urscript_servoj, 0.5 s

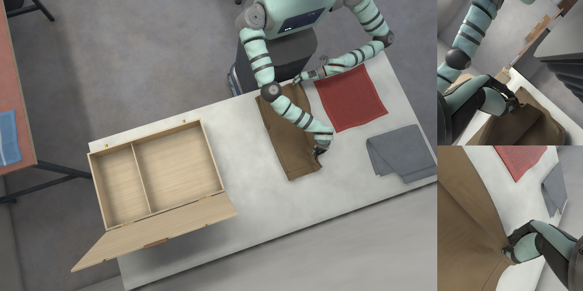R joints 84 21 -70 46 93 -72 -23, 661 -75 859, 25 -48 -84, 24 87 -42, 0, tips 14 35 103, 18 45 104, 7 49 105. L joints 45 46 -62 128 82 -40 -10, 293 -32 881, -3 -44 -90, 6 90 -44, 0, tips 11 -38 102, 18 -45 105, 1 -45 104. Torso joints 236. Base. Camera 743 -608 2243, -19 7 -98, 32 95 1
servoj([1.4604, 0.3729, -1.2302, 0.7947, 1.6200, -1.2539, -0.4097]) # right
rq_move(255) # right
set_thumb([0.014, 0.035, 0.103]) # right
set_index([0.018, 0.045, 0.104]) # right
set_middle([0.007, 0.049, 0.105]) # right
servoj([0.7864, 0.8048, -1.0805, 2.2277, 1.4363, -0.6975, -0.1805]) # left
rq_move(255) # left
set_thumb([0.011, -0.038, 0.102]) # left
set_index([0.018, -0.045, 0.105]) # left
set_middle([0.001, -0.045, 0.104]) # left
set_torso([0.236])
set_base([0.000, 0.000, 0.0000])

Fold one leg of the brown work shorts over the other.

servoj([1.4272, 0.3318, -1.2497, 0.7639, 1.5581, -1.1867, -0.4261]) # right
set_thumb([0.018, 0.068, 0.081]) # right
set_index([0.015, 0.022, 0.090]) # right
set_middle([0.004, 0.035, 0.098]) # right
servoj([0.6457, 0.8314, -1.0928, 2.1654, 1.4388, -0.5810, -0.3961]) # left
set_thumb([0.018, -0.069, 0.081]) # left
set_index([0.016, -0.021, 0.090]) # left
set_middle([0.005, -0.032, 0.097]) # left
set_base([0.000, 0.000, 0.0001])
